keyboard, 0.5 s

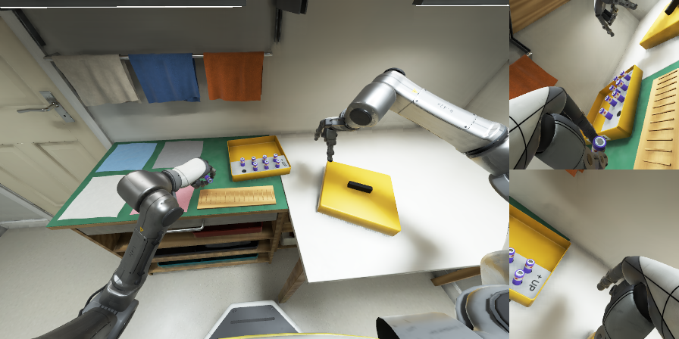R 247 386 494, 0 100 0, -6 0 100, 74, tips 9 -10 133, 17 112 134, 7 47 80, -11 44 71. L -164 455 397, 6 88 47, -64 39 -66, 4, tips 16 -37 134, 17 -66 135, 7 -49 68, -11 -46 60. Base. Head -4 45. Camera 563, 0 71 70, 100 0 0

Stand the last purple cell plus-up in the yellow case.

R> x1 L> d22 r6 w22 k6 q13 l14 x4
